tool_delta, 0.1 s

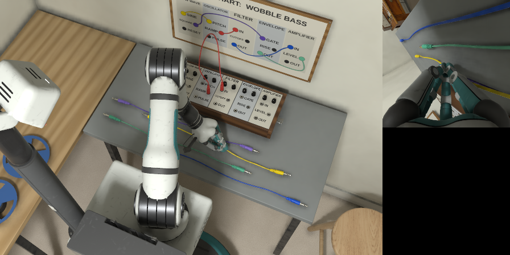R 73 1511 737, 62 73 -28, 18 21 96, 1, tips 0 -9 150, 8 -3 151, 5 8 151, -5 5 151, -9 -4 151. Base. Camera 2347, -3 88 48, 100 3 0

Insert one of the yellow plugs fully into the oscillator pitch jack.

R500500500500500500499t500503494i491503492m495492492r505495493l509504492 B500500500
